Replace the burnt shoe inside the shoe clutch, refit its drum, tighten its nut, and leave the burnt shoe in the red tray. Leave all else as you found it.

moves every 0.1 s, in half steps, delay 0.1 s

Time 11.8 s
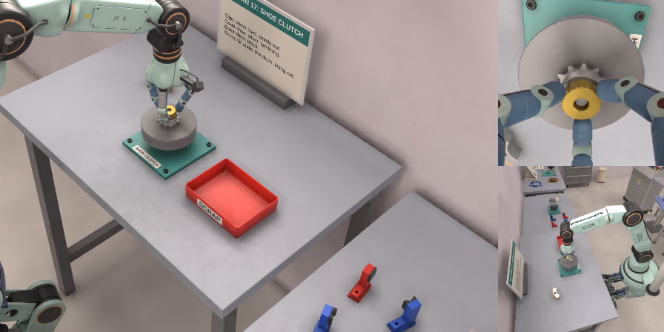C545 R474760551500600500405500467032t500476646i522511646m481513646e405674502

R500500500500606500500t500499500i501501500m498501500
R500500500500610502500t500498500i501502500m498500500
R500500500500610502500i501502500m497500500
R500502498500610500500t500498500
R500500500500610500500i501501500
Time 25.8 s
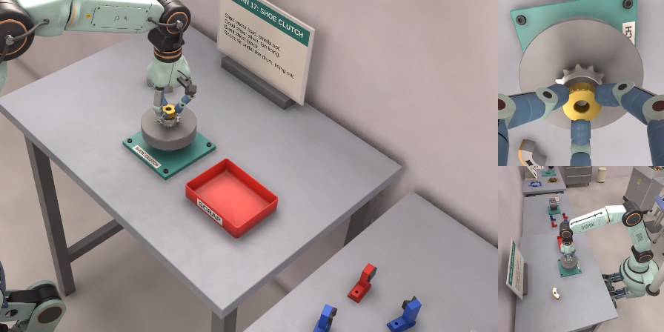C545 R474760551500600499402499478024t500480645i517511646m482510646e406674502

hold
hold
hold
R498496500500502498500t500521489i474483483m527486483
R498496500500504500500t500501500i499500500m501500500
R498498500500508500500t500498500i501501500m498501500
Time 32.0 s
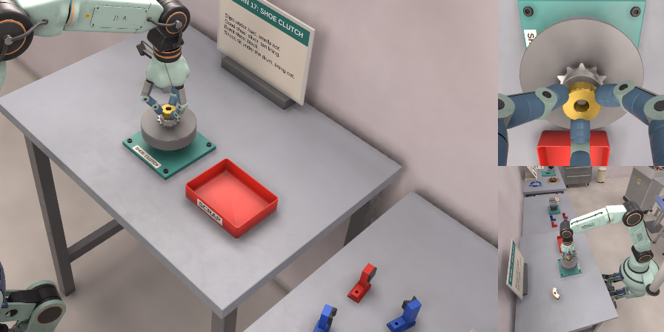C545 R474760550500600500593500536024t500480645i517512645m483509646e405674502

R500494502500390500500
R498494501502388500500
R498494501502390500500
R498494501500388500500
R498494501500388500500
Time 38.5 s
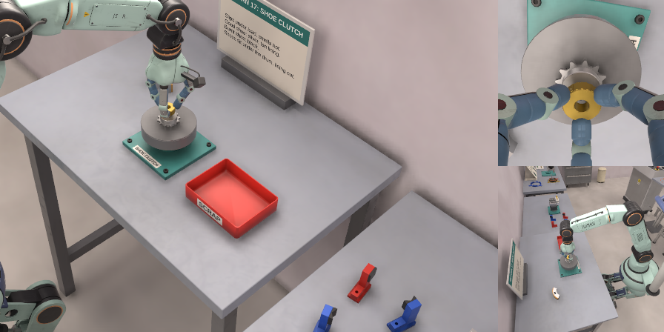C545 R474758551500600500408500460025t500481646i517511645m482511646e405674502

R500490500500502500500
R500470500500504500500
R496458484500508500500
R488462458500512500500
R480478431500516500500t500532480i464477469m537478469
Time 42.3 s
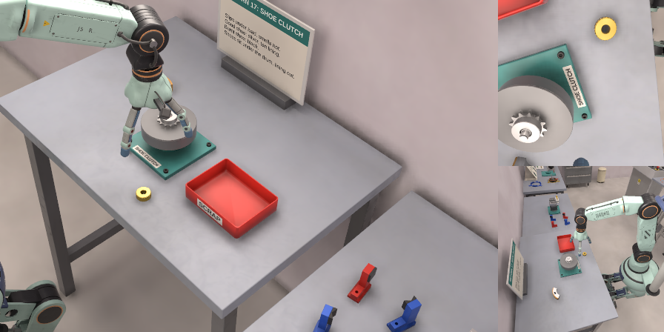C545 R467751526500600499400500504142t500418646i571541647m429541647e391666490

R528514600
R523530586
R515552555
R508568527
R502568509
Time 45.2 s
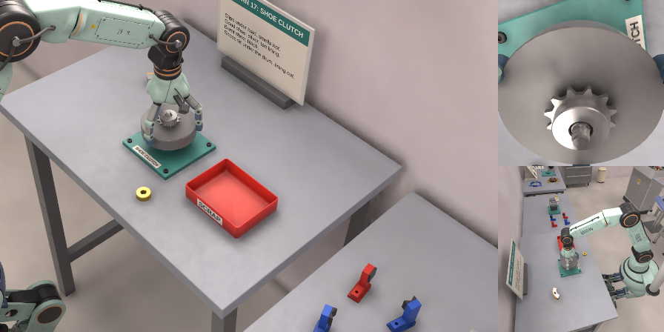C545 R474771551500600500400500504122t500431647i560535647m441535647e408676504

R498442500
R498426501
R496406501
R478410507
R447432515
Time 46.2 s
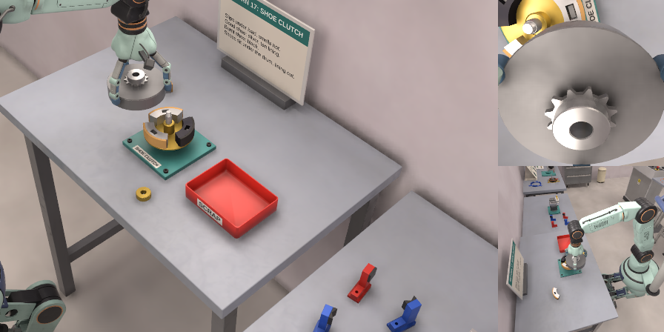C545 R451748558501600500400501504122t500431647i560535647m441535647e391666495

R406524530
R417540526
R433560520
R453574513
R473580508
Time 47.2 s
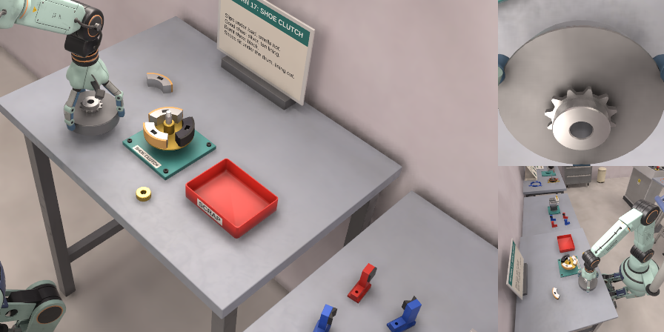C545 R427778565500600500400500504122t500431647i560535647m441535647e391668501

R499524498
R500512500
R500502500
hold
hold
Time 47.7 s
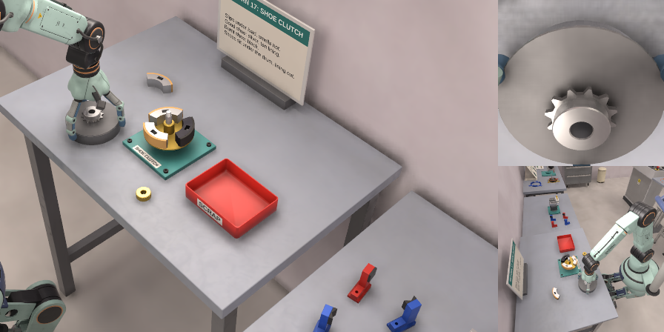C545 R426784565500600500400500504122t500431647i560535647m441535647e393669503

hold
R500500500t500537499i450471493m549471492
R500496500t500513502i483490502m517490502
R500484500t500499500i501501500m499500500
R500468500t500497500i503502500m497502500
R500444500t500496500i504502500m496502500
R498428500t500488500i509505500m489506500
R498416500498504501500m491505500
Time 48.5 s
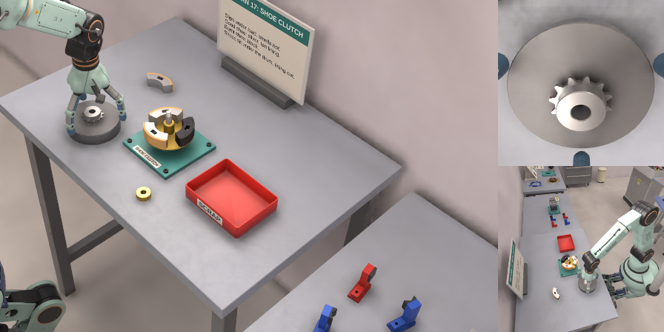C545 R427777565500600500400500504130t500427647i563537647m438537647e391668500

R504404499498506501500t500494500m495503500
R525406492500508500500
R548418483500508500500t500501500m500499500
R574452478500508500500
R596484473500508500500
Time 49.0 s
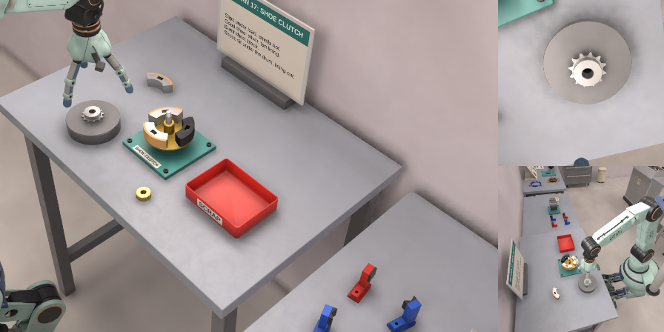C545 R431754564500600500400500510142t500418647i571541647m429541647e387665493

R603502468498508500500
R605506467498510500500
R599508469500510500500
R594510470500508498500
R587508473499506498500
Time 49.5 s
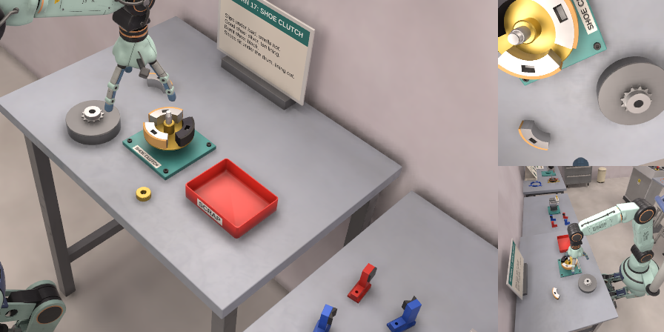C545 R458752556499600500402499518142t500418647i571541647m429541647e396669498

R578508477499506498500
R565508481500506498500
R550510484500504498500
R534516488499504498500
R520518495
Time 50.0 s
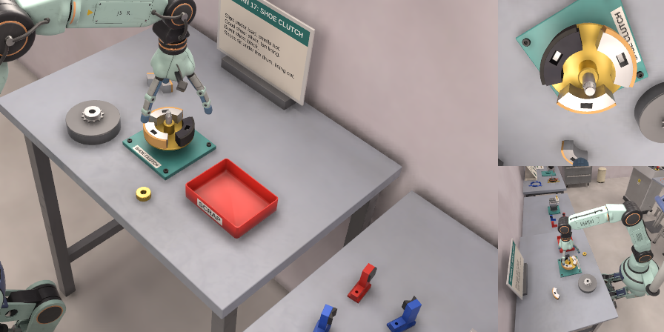C545 R478754550499600500403499523142t500418647i571541647m429541647e407675502

R509512498
R502504499500500500500
hold
hold
Rt500505499i497498499m504498499
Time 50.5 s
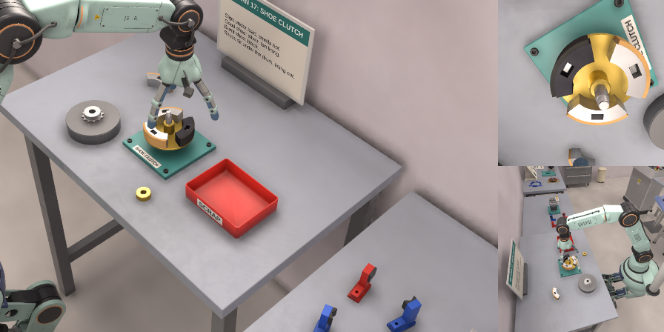C545 R481757549500600500403500524142t500418647i571541647m429541647e409676503

Rt500509502i490494502m511494502
Rt500511502i473484506m528484506
Rt500514502i473484504m527484504
Ri473484502m526485502
Rt500510500i475486499m524486499
Rt500510499i479488499m521488499
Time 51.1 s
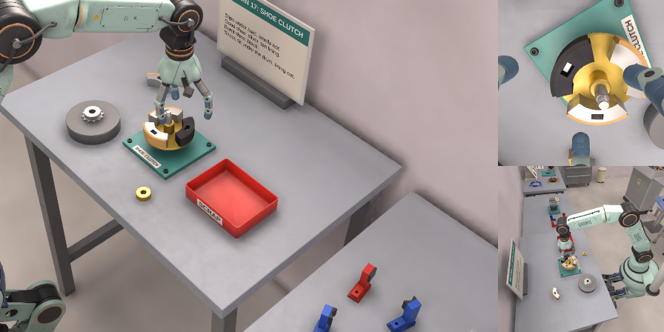C545 R481757549500600500403500524086t500436649i539522651m461522651e409676503

Rt500511498i481489498m519489498
Rt500511498i481489497m519490497
Ri484491496m516491496
hold
hold
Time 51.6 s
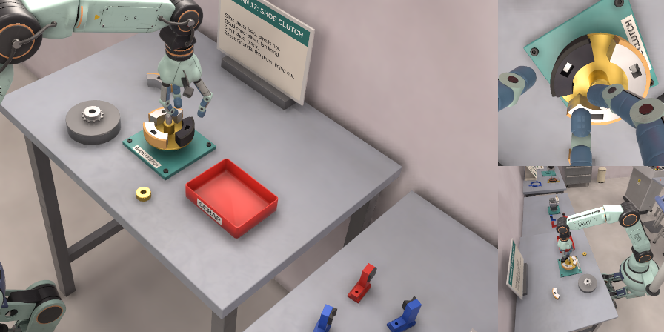C545 R481757549500600500403500524034t500451647i511506648m489506648e409676503

R500516500
R500532500
R500542500
R500546500
R500542500
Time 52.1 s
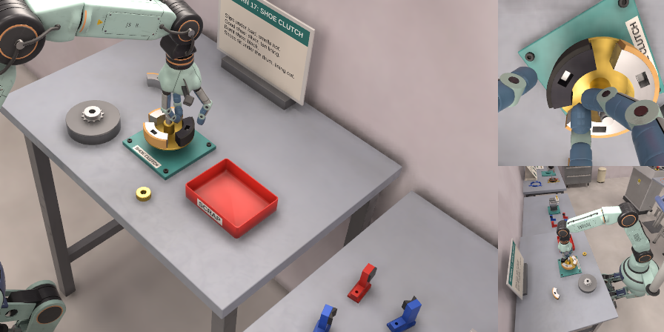C545 R481764549500600500403500524029t500451647i508505647m492504647e410677503

R502534500
R502528500
R502520499
R502510499
hold
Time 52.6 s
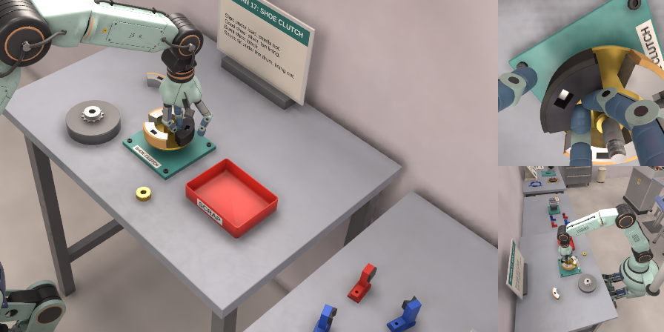C545 R481772549500600500403500524029t500451647i508505647m492504647e412679505

hold
Rt500505500i496497500m504498500
hold
Rt500505500
Rt500505500
Rt500506500
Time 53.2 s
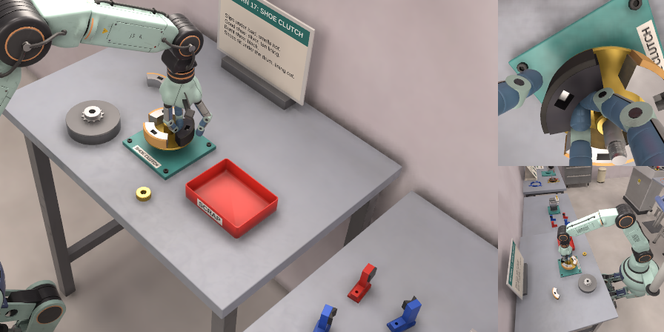C545 R481772549500600500403500524023t500456647i507503648m493503648e412679505

Rt500506500
Rt500506499
Rt500506499
Rt500508498i488494493m511494493
Rt500524491i470483474m530483475
Rt500538481i458476452m541477453
Rt500542477i456476444m543476445
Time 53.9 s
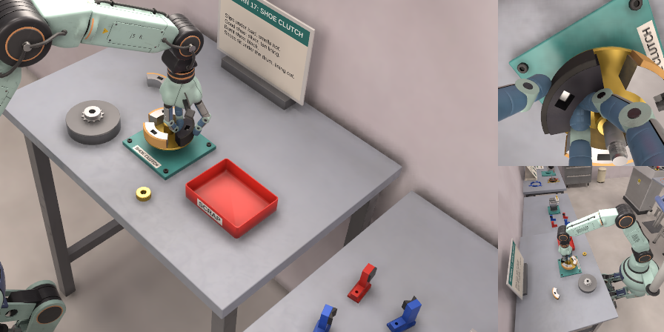C545 R481772549500600500403500524014t500465646i505502647m495502647e412679505

R500496500
R500484500
R500468500
R498450500
R500434500
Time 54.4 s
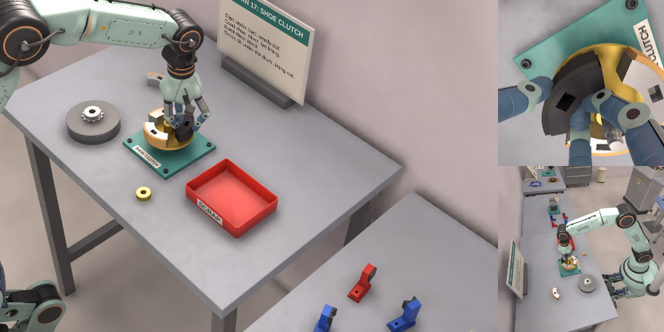C545 R481768549500600500403500524013t500466645i504502647m495502646e412678504

R503416497
R507412487
R526440461
R546476433
R556500417
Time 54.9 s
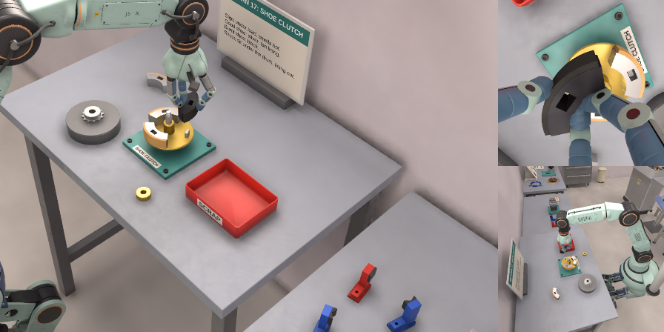C545 R485749543500600500403500524013t500466645i504502647m495502646e409676501

R557508415
R559512414500500498500
R558514418
R556516419
R550524426
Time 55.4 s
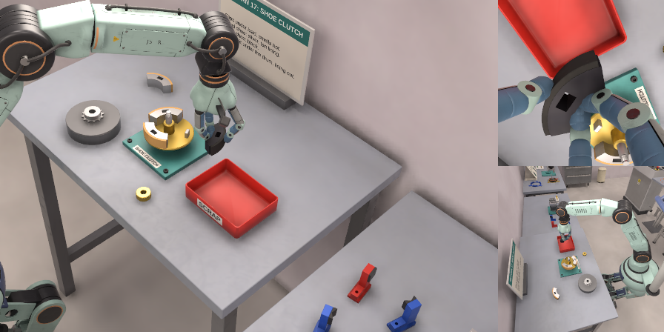C545 R501752520500600501403499524013t500466645i504502647m495502646e417679496

R539538444
R526550461
R514552479
R506548491
R502538499
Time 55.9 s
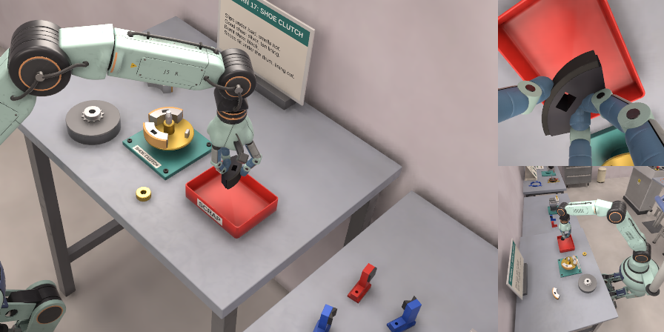C545 R509764508500600500403499524013t500466645i504502647m496502646e425684492

R500526500
R498512500
hold
hold
R500498500
R500500500
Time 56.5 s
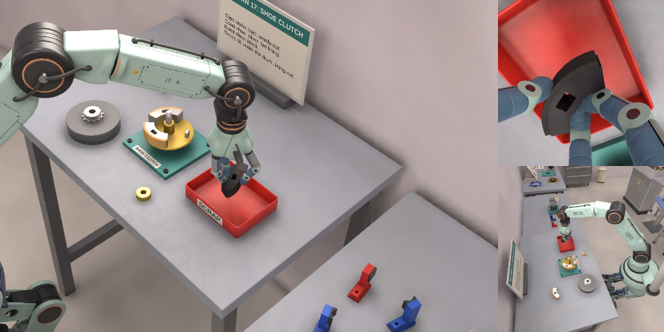C545 R509770508500600500403500524013t500466645i504502647m495502646e426685493

R500514500
R500528500
R502536500
R500540500
R500538500
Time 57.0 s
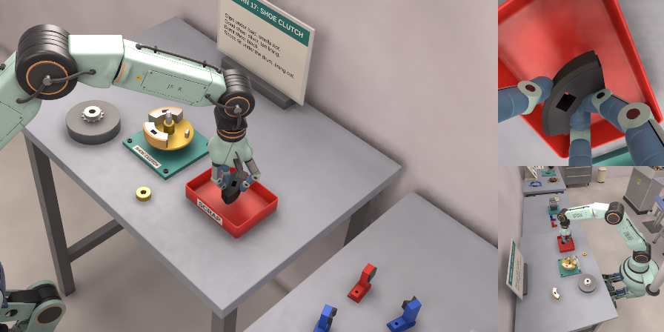C545 R510776508500600500403500524013t500466645i504502647m495502646e427686493

R500530500
R500522500
R498516500
hold
R500500500
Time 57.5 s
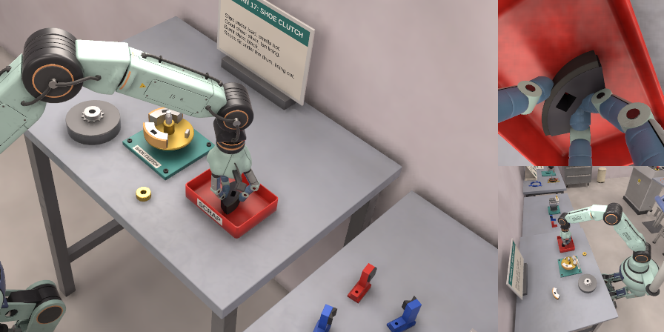C545 R509783508500600500403500524013t500466645i504502647m495502646e429688493

hold
hold
R500500500t500522491i466481466m533482467
Rt500480500i500501499m499502500
Rt500469498i502502500m498502500
Rt500468497
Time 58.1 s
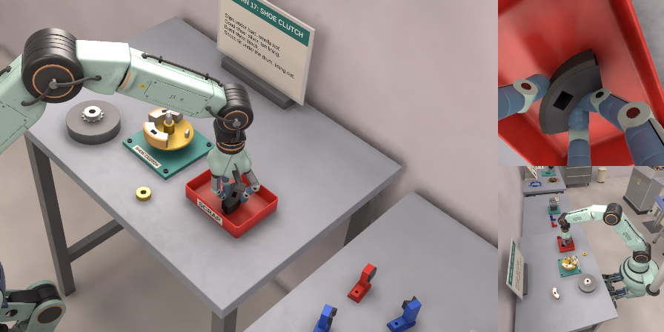C545 R509784508500600500403500524020t500458645i506501647m494500646e430689493

Rt500485498
Rt500507502
Rt500515503
Rt500514503
hold
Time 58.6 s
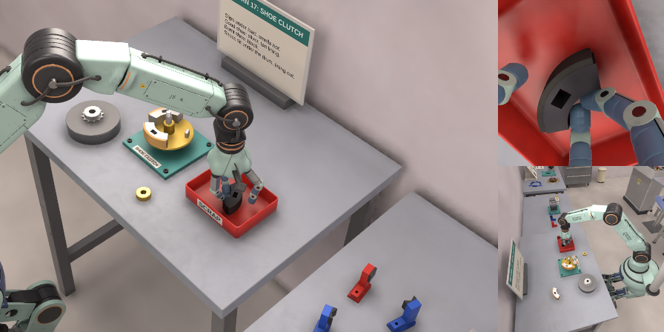C545 R509783508500600500403500524031t500446646i507504647m493504647e429688493

hold
Rt500501500
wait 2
R498496501
R496490501
R498478501
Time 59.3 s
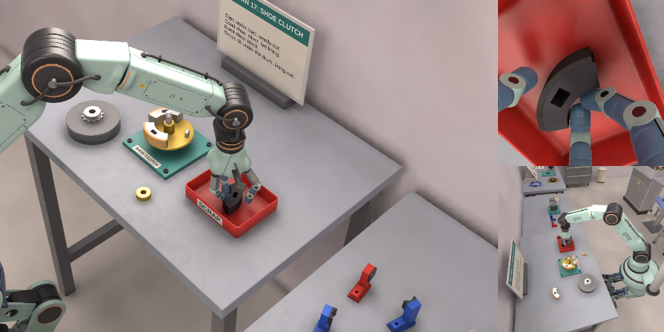C545 R509783508500600500403500524027t500451647i507504647m493504647e429688493

R500466500
R500450500
R498434500500504500500
R500418500500520500500
R499410504500542500500
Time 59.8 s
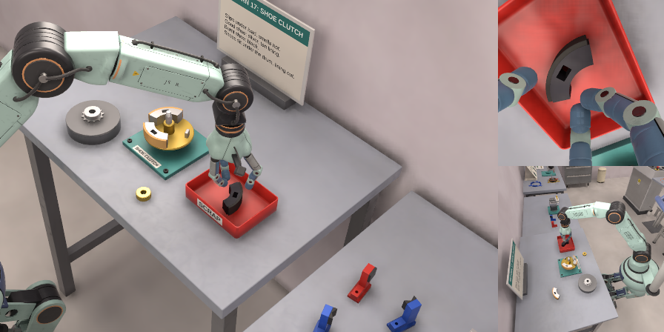C545 R509770508500600500404500528027t500451647i507504647m493504647e426685493

R488416524500570502500
R476430547500596502500
R464460569500606502500
R458486584500608502500
R456500590500610502500
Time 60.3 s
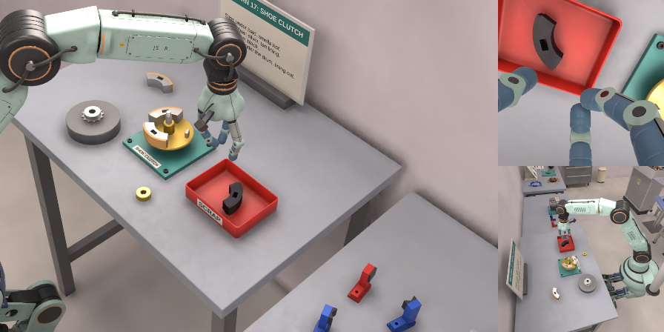C545 R503752520501600500451501587027t500451647i507504647m493504647e420681495

R456504590501608502500
R457502588502608500500
R454502590500610500500
R454504590501610502500
R457504588501608502500
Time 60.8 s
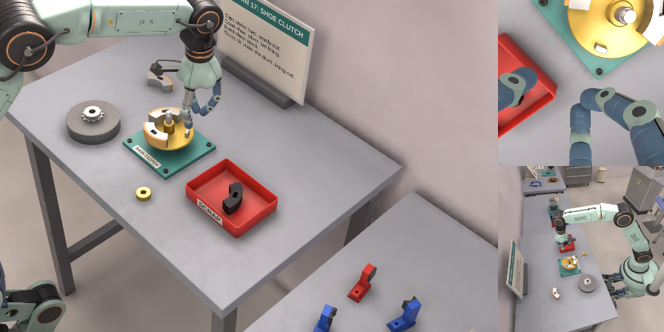C545 R490753545501600499549500587027t500451647i507504647m493504647e415679502

R457502588500608500500
R454502590500608500500
R455502588502608500500
R457502588502608500500
R456502590502608500500
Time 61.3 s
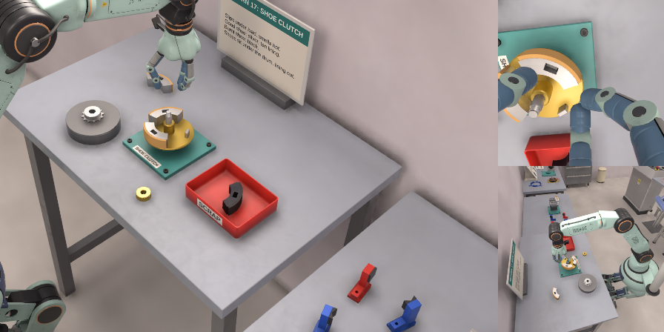C545 R478753569500600499600500504027t500451647i507504647m493504647e412681511

R456504590502610500500
R456502590502610500500
R457504586500606502500
R458514582500604502500
R462526577500602500500
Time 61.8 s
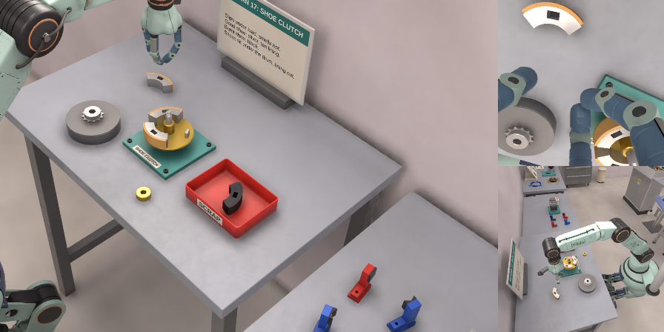C545 R466754593500600499557499418027t500451647i507504647m493504647e411688524

R474542555500594498500
R486558530502582500500
R495560511502570500500
R500550502500556500500
R500540500500544500500
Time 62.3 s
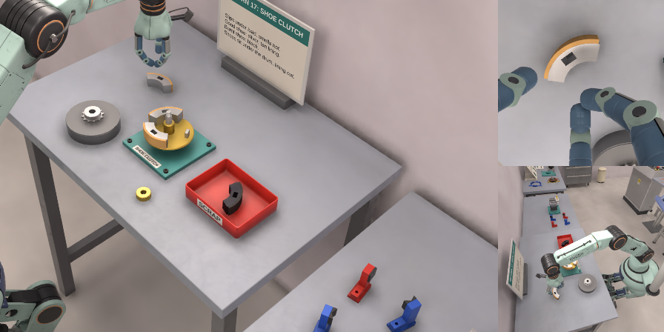C545 R461767603500600500483500401027t500451647i507504647m493504647e411695532

R500530500500532500500
R500514500500518500500
R500504498
hold
R500500500
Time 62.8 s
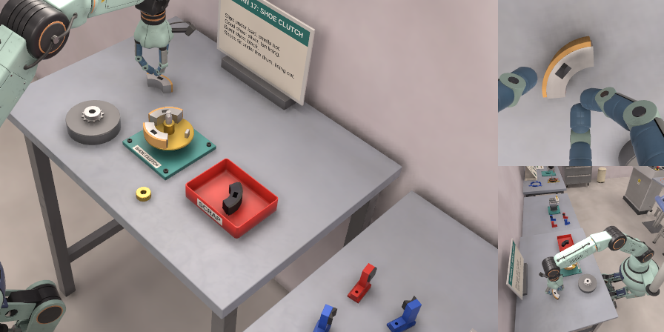C545 R461773603500600500464500407027t500451647i507504647m493504647e412696532

R500504502
R497518505
R496534509
R498542508
R499540506
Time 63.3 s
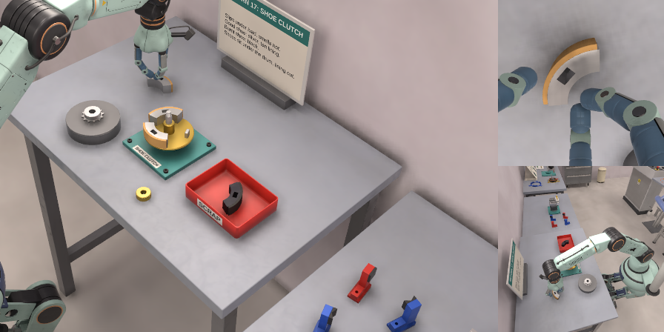C545 R460778604500600499464499407027t500451647i507504647m493504647e412697534

R501534504502500499500
R501524504
R501512502
R500504500
hold
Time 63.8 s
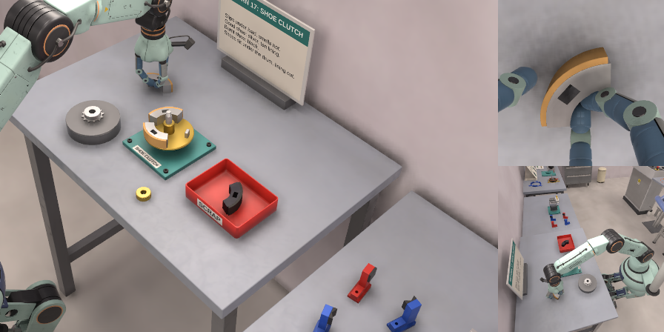C545 R460785605500600500464500407028t500451647i507504647m493504647e413699535

hold
Rt500505500i496498500m504498500
hold
Rt500505500i496498499
Rt500505500
Rt500505500
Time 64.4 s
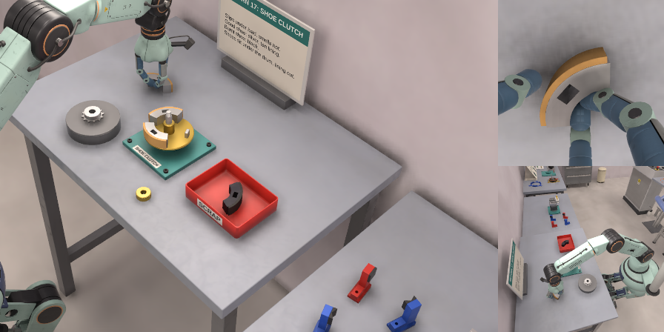C545 R460784605500600501464501407023t500456647i507503648m493503648e413699535

Rt500505500
Rt500505500
Rt500505500
Rt500501500i496498498m504498498
Rt500517494i477487483m523488483
Rt500532486i462479462m538479462
Rt500542477i456475443m544476443
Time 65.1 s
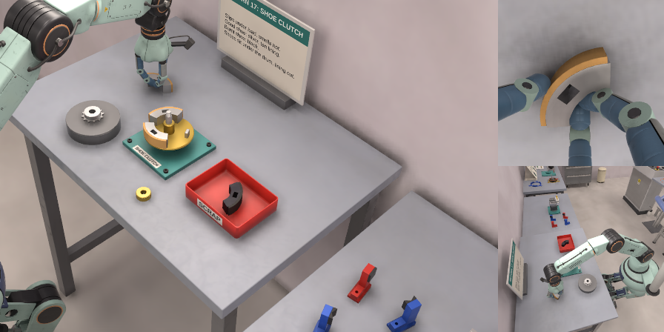C545 R460784605500600500464501407015t500464646i505502647m495501647e413699535

R500496500m543477445
R500482500t500541478i456476444m543477445
R500464500500496500500
R500446500500484500500
R500438500500466500500
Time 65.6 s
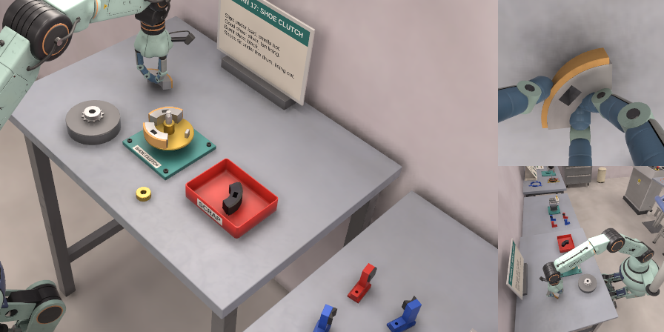C545 R460780605500600500466500406013t500466645i505502647m496501646e412698534

R500436498500432500500
R501438496500402500500
R502442490500388500500
R506446485500386500500
R510450476500384500500
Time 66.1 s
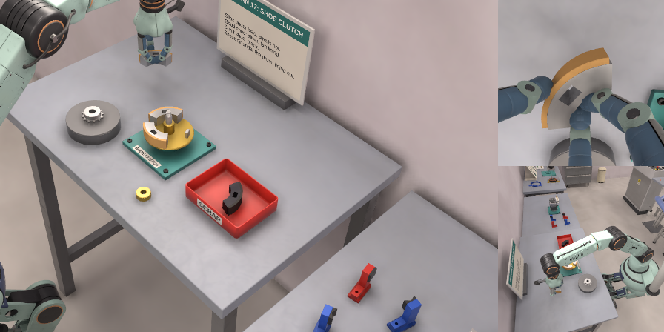C545 R461764604500600500542500409013t500466645i505502647m496501646e411695533

R512456468502384500500
R514466460502386500500
R516470454500386498500
R519480451500388498500
R519488449500386500500
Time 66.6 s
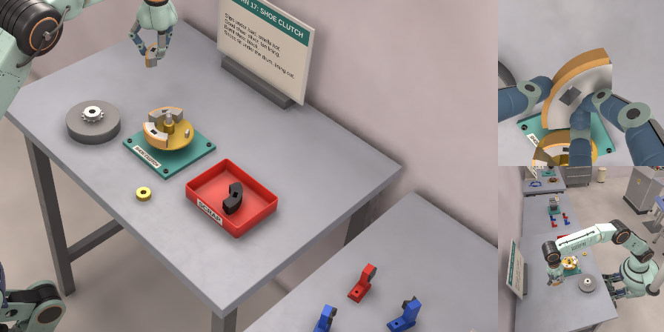C545 R465754594501600500600499495013t500466645i505502647m496501646e411689526

R519492449500388500500
R519494449500386500500
R520494447500386500500
R520494447500384500500
R519496449500386500500
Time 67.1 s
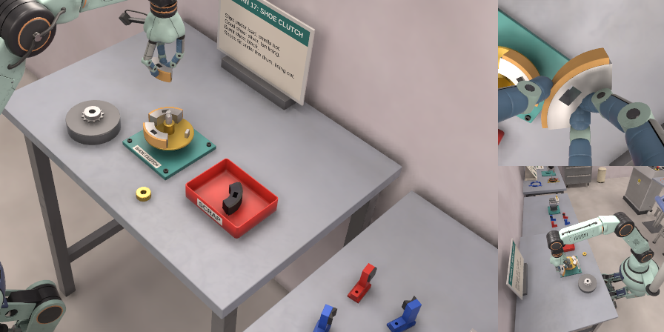C545 R470752580500600500552500585013t500466645i505502647m496501646e410683517

R519496449500388500500
R520494447500384498500
R518494447500386498500
R518496447498388500500
R520496447498386500500
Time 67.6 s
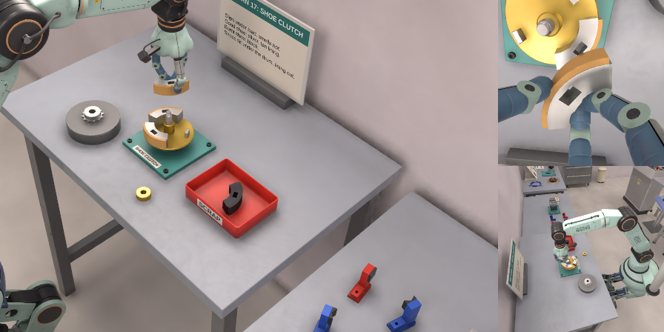C545 R476751565500600501450499587013t500466645i505502647m496501646e409679509

R519496449500384500500
R519498449500392498500
R516518453499420498500
R514536460499452498500
R508546477500478500500
